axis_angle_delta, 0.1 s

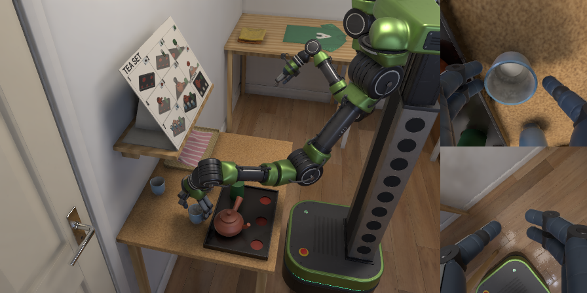R 383 -359 151, 41 -29 -87, -57 -82 0, 28, tips 0 -23 146, 12 22 146, -12 22 147. L 598 459 55, 0 0 -100, 94 -35 0, 69, tips 0 43 145, 12 -44 147, -12 -43 147. Base. Camera 314 1288 1070, 17 -75 -64, -98 -22 0

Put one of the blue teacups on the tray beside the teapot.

right gripper: 2.8; thumb: 0.0 0.0 0.0; index: 0.0 0.0 0.0; middle: 0.0 0.0 0.0
left position: 0.0 0.0 -0.9; rotation: 0.57 -0.77 -0.28 0.1; gripper: 6.7; thumb: 0.0 -0.1 0.0; index: 0.0 0.2 0.0; middle: 0.0 0.1 0.0
base: 0.0 0.0 0.0
